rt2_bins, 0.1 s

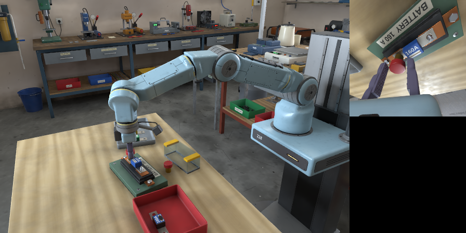R 759 -10 930, 0 1 -100, 25 97 1, 40. Base. Camera 945 729 1399, -38 -82 -42, -90 43 -2

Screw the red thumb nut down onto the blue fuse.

0 125 128 129 128 126 170 113 128 128 128
